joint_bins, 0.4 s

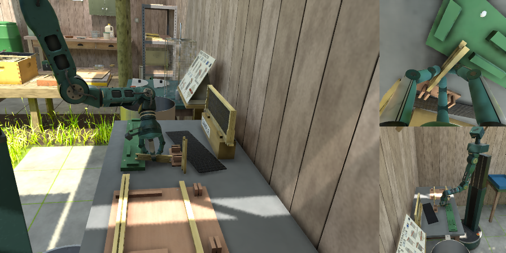R joints 13 8 78 -40 -95 -66, 399 -152 25, 11 -8 -99, 56 83 0, 17, tips 0 -15 153, 16 9 153, -15 9 153. Torso joints 832. Base. Camera -162 -922 554, 65 66 -38, 73 -68 5

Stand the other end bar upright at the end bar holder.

128 128 128 128 128 128 18 128 127 127 124 125 128 127 128 127 128 128 128 128
